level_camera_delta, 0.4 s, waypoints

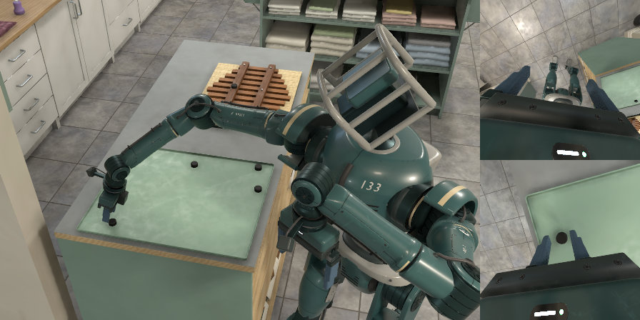R -435 1248 1273, -28 96 6, 23 0 97, 38. L 117 850 721, 0 100 0, -65 0 76, 110. Base. Camera 1297, -1 63 78, 100 1 0

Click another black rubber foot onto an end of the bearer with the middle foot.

R500494499497500489501 L500500500 B500500500
